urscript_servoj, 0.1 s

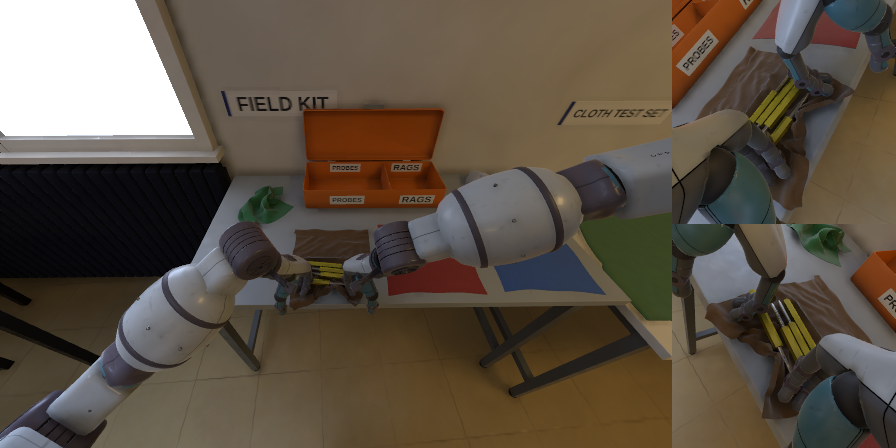R joints 120 40 -126 128 52 -52 71, 512 -69 852, -24 -13 -96, 83 49 -28, 55, tips 21 20 153, 30 96 155, 6 96 154. L joints 42 36 -34 129 38 -98 21, 508 116 853, -24 14 -96, -83 49 28, 55, tips 22 -21 153, 30 -95 155, 6 -96 154. Torso joints 480. Base. Head 0 45. Camera 197 0 1446, 71 0 -71, 0 -100 0
servoj([2.0986, 0.7050, -2.2043, 2.2273, 0.9051, -0.9150, 1.2473]) # right
rq_move(137) # right
set_thumb([0.021, 0.020, 0.153]) # right
set_index([0.030, 0.096, 0.155]) # right
set_middle([0.006, 0.096, 0.154]) # right
servoj([0.7362, 0.6202, -0.5960, 2.2572, 0.6615, -1.7086, 0.3689]) # left
rq_move(137) # left
set_thumb([0.022, -0.021, 0.153]) # left
set_index([0.030, -0.095, 0.155]) # left
set_middle([0.006, -0.096, 0.154]) # left
set_torso([0.480])
set_base([0.000, 0.000, 0.0000])
set_head([0.0012, 0.7864])

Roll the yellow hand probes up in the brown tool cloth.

servoj([2.0972, 0.7049, -2.2044, 2.2267, 0.9030, -0.9149, 1.2479]) # right
rq_move(138) # right
set_index([0.030, 0.095, 0.154]) # right
rq_move(138) # left
set_thumb([0.022, -0.021, 0.154]) # left
set_middle([0.006, -0.097, 0.154]) # left
set_base([0.000, 0.000, 0.0001])
